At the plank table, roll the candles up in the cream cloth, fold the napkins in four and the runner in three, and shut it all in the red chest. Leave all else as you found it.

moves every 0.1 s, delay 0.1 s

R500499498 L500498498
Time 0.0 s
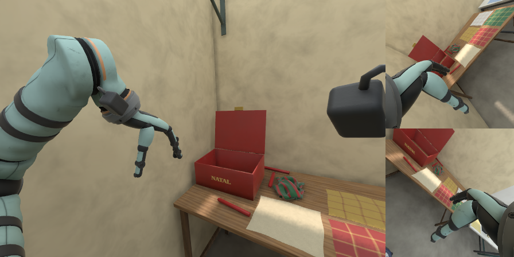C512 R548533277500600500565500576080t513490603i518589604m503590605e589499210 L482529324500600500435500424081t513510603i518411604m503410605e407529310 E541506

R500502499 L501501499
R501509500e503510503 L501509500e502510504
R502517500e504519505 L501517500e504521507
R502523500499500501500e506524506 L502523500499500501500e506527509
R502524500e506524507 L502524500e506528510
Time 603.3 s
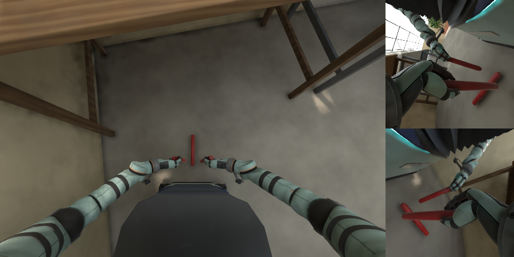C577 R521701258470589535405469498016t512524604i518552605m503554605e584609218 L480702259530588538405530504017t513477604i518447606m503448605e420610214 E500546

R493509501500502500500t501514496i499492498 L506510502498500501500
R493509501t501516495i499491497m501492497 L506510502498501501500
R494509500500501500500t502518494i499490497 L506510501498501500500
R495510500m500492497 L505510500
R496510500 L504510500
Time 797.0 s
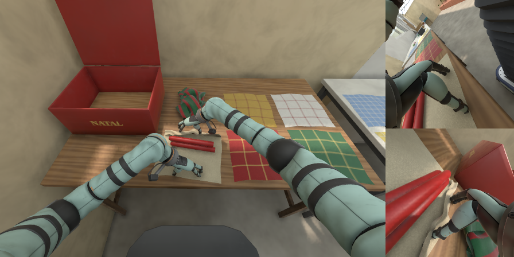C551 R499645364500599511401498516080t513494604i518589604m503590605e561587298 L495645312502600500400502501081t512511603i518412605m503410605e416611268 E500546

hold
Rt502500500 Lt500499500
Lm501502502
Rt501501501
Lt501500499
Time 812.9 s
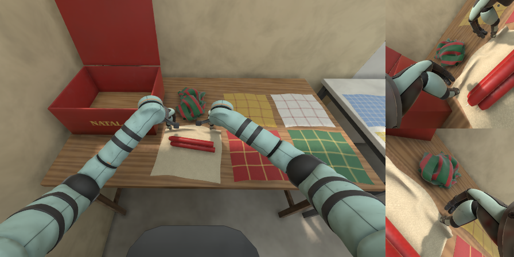C551 R522638368499600500501500600016t513525605i517554606m503554606e575595291 L478629362501600499480499402017t512475604i518446605m503446605e428603285 E500546

L500520519501496500500
L500514513501498500500
L500506506
hold
L500499499
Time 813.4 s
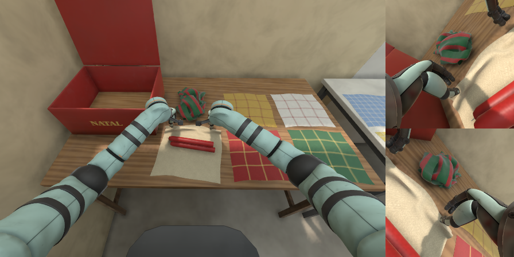C551 R522638368500600500501500600016t513525605i517554606m503554606e575595291 L478638370500600499485499401017t512475604i518446605m503446605e431601287 E500546

L500499499
hold
R499499499498502500500 L500499499497499500500
R499500498495503500500 L500500500493499501500
R499500498492504500500 L500501501491499501500
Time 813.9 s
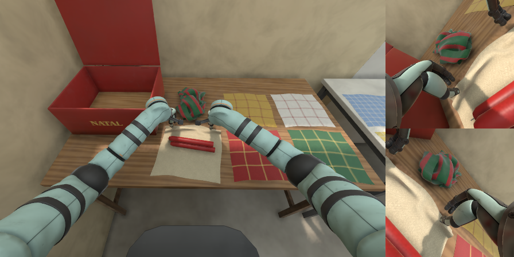C551 R522639368500600496503504600016t513525605i517554606m503554606e574595292 L478638371499600494486494401017t512475604i518446605m503446605e433600289 E500546

R499500498491505500500 L500502501490498501500
R500501497491505500500 L501502501489498502500
R499502497491504500500 L501503501488498502500
R500506498493503500500 L500506500491499501500
R500509499496501500500 L500509499495500500500
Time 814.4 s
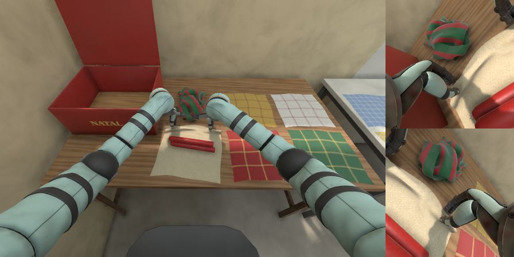C551 R522641366498598480511520597016t513525605i517554606m503554606e568592294 L478641371497597474489474404017t512475604i518446605m503446605e440593295 E500546

R500506499 L500506499
hold
hold
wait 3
R500499499 L500499498
R500500498
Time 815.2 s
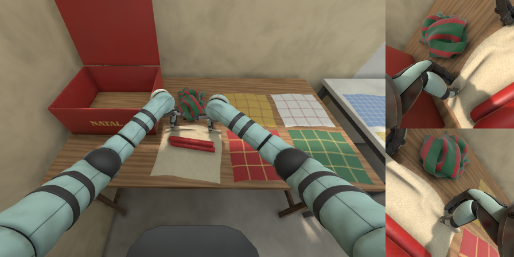C551 R522643366498598478511522597016t513525605i517554606m503554606e567592294 L478643371497596473489473404017t512475604i518446605m503446605e441593295 E500546

R500500498
hold
R500499499
hold
R500499498
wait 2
Ri500501500 Lt500498500i500501500m500502500
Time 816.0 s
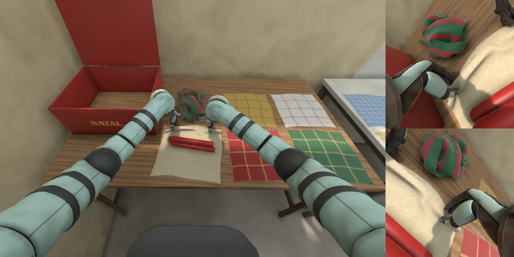C551 R522644366498598479511521597016t513525605i517554606m503554606e567593294 L478644371497596473489473404016t512475604i518447605m503446605e441593295 E500546

Ri501501499 L499499499t500495500i500504500m500505500
hold
Lt500495500i500504500m500505500
Lt500495500i500504500m500505500
Ri499500501 Li500504500m500505500
Lt500495500i500505500m500505500
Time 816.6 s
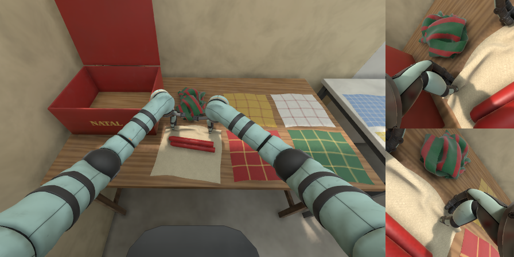C551 R522644366498598479511522597017t513525605i518554605m503554606e567593294 L478644371497596473489473404002t513468605i518452605m503454605e441593295 E500546

Lt500495500i500505500m500505500
Lt500495500i500505500m500505500
Lt500494499i500506499m500506499
Lt500492499i500507498
Lt501487496i499508497m500505497
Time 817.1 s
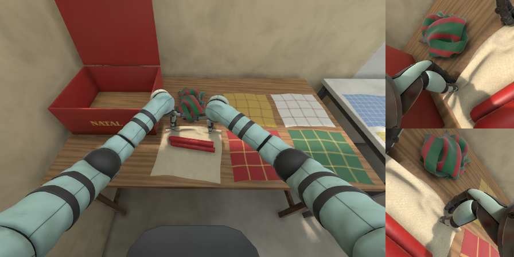C551 R522644366498598479511521597016t513525605i517554606m503554606e567593294 L478644371497596473489473404000t512468606i518456606m503458607e441593295 E500546

Ri501500500 Lt502476491i498514494m501508496
Lt504465484i497521489m502513493
hold
Ri500501500
L500499498
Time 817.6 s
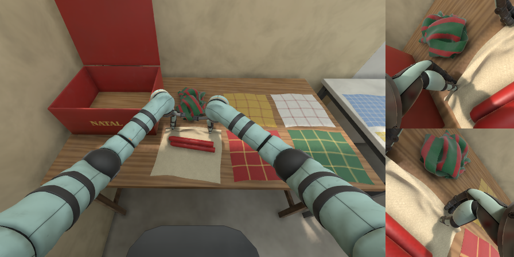C551 R522644366498598479511522597016t513525605i518554605m503554606e567593294 L478644371497596473489473404000t512466606i518456606m502460606e441593295 E500546

hold
L500500499
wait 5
Ri499501500
hold
hold
hold
R500499500
R501499501501500501500
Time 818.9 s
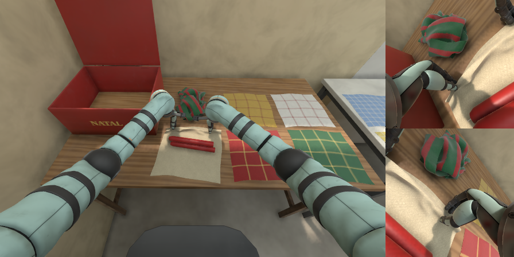C551 R522644366498598479511522597016t513525605i517554605m503554606e567593294 L478644371497596473489473404000t512466606i518456606m502460606e441593295 E500546

R501499502502500501500i501501500
R501500503504500500500
R501501503507500499500
R501501502509500499500
R501501501510500499500i500502501m500501500
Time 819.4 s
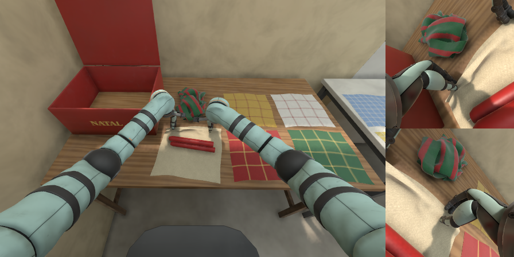C551 R522644369498599489511512599015t513525605i518553605m504553605e569594293 L478644371497596473489473404000t512466606i518456606m502460606e441593295 E500546

R500500500510500499500
R500500499509500499500m500502500 L500499499
R500500498508500499500
R500501498506500499500i500503501
Ri500501500
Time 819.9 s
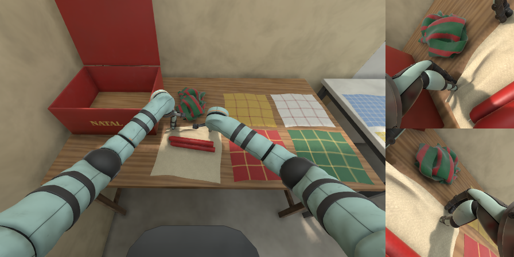C551 R522644369500600504511496599017t513525605i518555606m504555605e571597290 L478644371497596473489473404000t512466606i518456606m502460606e441593295 E500546

Ri500499500m500499501
hold
Rm500499500
Rt499499500
hold
hold
R501500499
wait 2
Rt500501500i500496500m500498500
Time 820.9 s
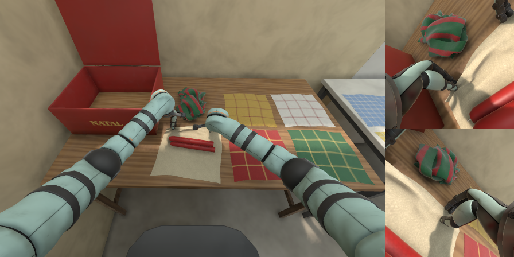C551 R522644369500600504511496599016t513525604i518554606m504554605e572597290 L478644371497596473489473404000t512466606i518456606m502460606e441593295 E500546

R500501499t500504500i500494500m500495500
R500501498i500493500
R500501497t500505500i500493499m500495500
R500501497t500505500i500493500m500495500
R500501497t500505500i500494499m500495500
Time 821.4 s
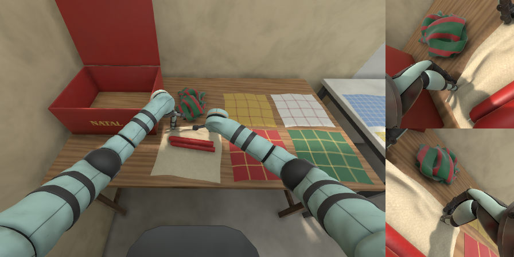C551 R522644368500600505511495599005t513528605i518546606m504547605e572598289 L478644371497596473489473404000t512466606i518456606m502460606e441593296 E500546

R500501497t500505500i500494499m500495500
R500501497t500505500i500494498m500495500
R500501497t500506500m500495500
Rt500506500m500495500
Rt500507499
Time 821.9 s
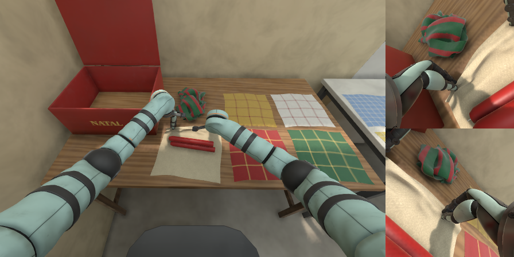C551 R522644367501600505511495599000t513533605i519541605m504540606e572598289 L478644371497596473489473404000t512466606i518456606m502460606e441593295 E500546

Rt500508499i499499500m500499500
Rt501513495i498493497m500496497
Rt502523490i497486493m501493495
Rt504532485i497479489m501489494
hold
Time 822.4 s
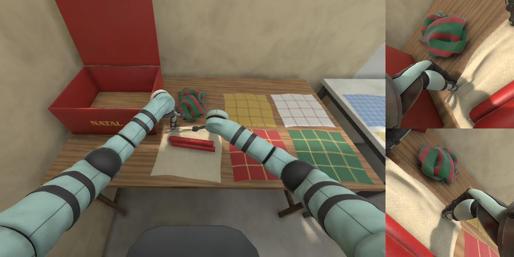C551 R522644367501600505511495599000t512537605i519540605m505538604e572598289 L478644371497596473489473404000t512466606i518456606m502460606e441593295 E500546

Ri496482490
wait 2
R500499499
R500497499
hold
R500497499
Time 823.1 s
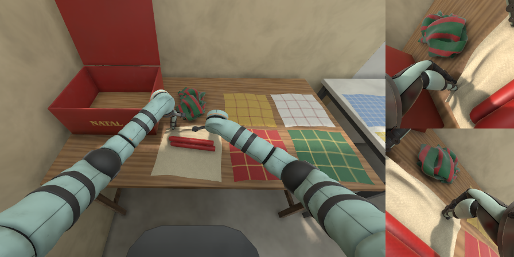C551 R522644367501600505511495599000t512539605i518539604m504537605e572599288 L478644371497596473489473404000t512466606i518456606m502460606e441593295 E500546

hold
hold
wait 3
R499499499
hold
hold
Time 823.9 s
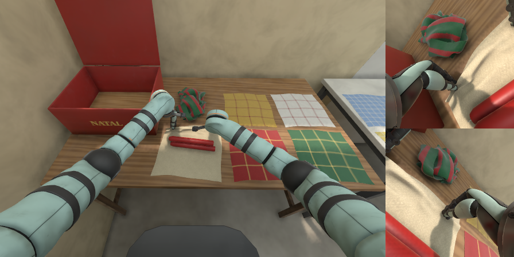C551 R522644367501600505511495599000t512539605i518539604m504537605e572599288 L478644371497596473489473404000t512466606i518456606m502460606e441593295 E500546

hold
R501497501497500501500t504524489i497485492m500494496
R502495503495500501500t502508496i499497498m500504499
R502496503496500500500t501492500i499511501m499513501
R501497502t500483501i499515501m499517501
Rt500485500m500514501
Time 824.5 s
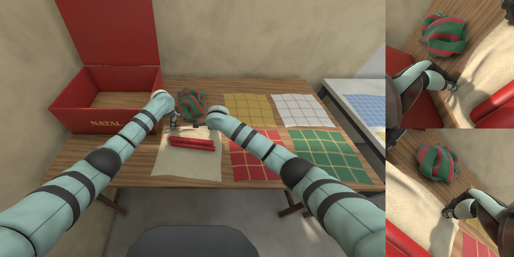C551 R522643368500600499511501599000t513538604i519545606m504543604e571597290 L478644371497596473489473404000t512466606i518456606m502460606e441593295 E500546

Rt500488500i500508500m500509500
hold
Rm499502500
hold
hold
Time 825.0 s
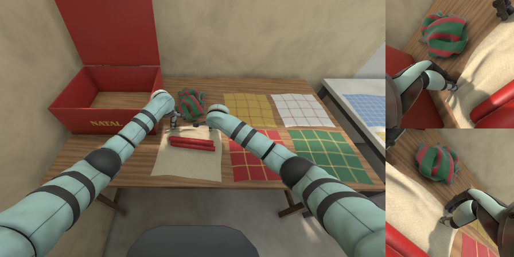C551 R522643368500600499511501599020t513523604i518556606m503556605e571597290 L478644371497596473489473404000t512466606i518456606m502460606e441593295 E500546

R500499501
R500500502
R500501501
R500501500
hold
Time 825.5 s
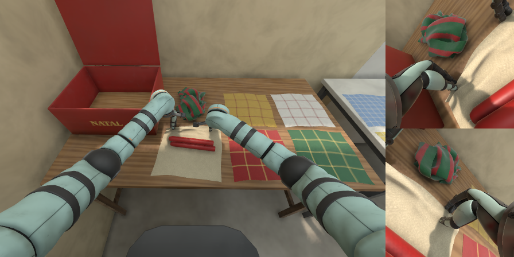C551 R522644369500600499511501599020t513523604i518556606m503556605e570596291 L478644371497596473489473404000t512466606i518456606m502460606e441593295 E500546

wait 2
R500500498
R500501498
R500501499
R500502499
hold
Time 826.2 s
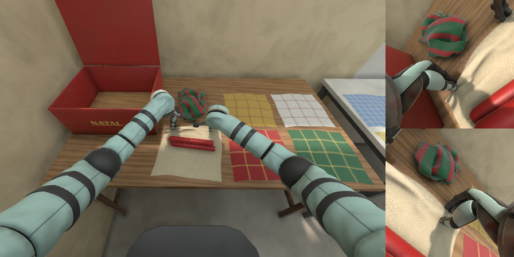C551 R522645370500600500511500599020t513523604i518556605m503556605e570597291 L478644371497596473489473404000t512466606i518456606m502460606e441593295 E500546

Ri499501500
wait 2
R500501498t500505500i500496500m500496500
R500501497
R500501496i500495500m500496500
R500502495t500505500i500495500m500496500
R500501496i500495500m500496500
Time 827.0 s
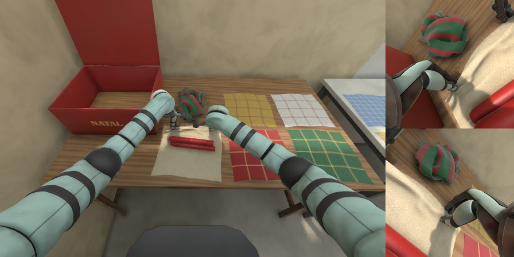C551 R522645369500600500511500599012t512527604i517552605m503552605e571597290 L478644371497596473489473404000t512466606i518456606m502460606e441593295 E500546

R500501496t500504500i500495500m500496500
R500501496t500504500i500494500m500495500
R500501495t500504500i500494500m500495500
Rt500504500i500494499m500495500
Rt500505500i500493499m500495500
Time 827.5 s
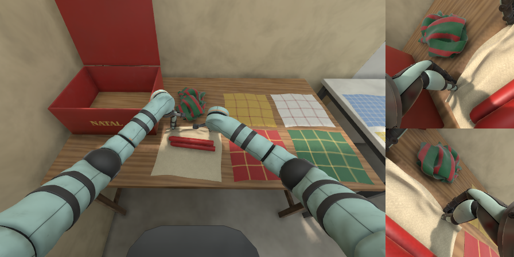C551 R522644367500600500511500599000t513533605i517545606m503545605e571598289 L478644371497596473489473404000t512466606i518456606m502460606e441593295 E500546

R500502498t500505500i500494498m500495500
Rt500506500m500495500
Rt501508497m500497498
Rt502518493i499490496m501495497
Rt504529487i498483492m501491495
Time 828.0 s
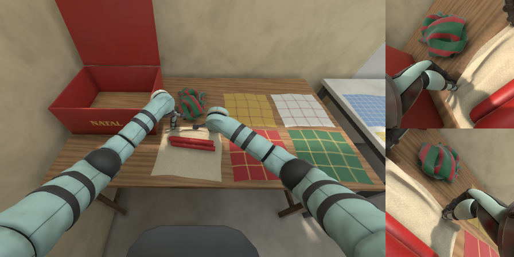C551 R522644367500600499511501599000t512535605i518541605m503540605e571598290 L478644371497596473489473404000t512466606i518456606m502460606e441593296 E500546

Rt504530486i497481491m501491496
Rt505527487
hold
Rm500491495
hold
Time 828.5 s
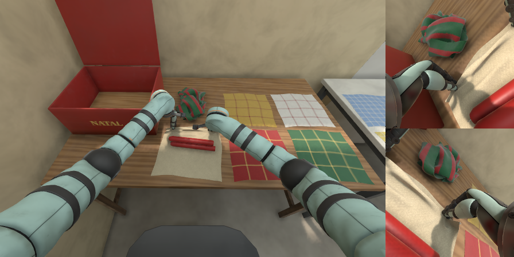C551 R522645367500600499511501599000t511541604i518539604m504538605e571598290 L478644371497596473489473404000t512466606i518456606m502460606e441593295 E500546

hold
Rt505526486m501491495
hold
R501499499i497483490 L501497500502500500500
R501497499 L502494501504500500500
R500494498501500500500 L502492502505500500500
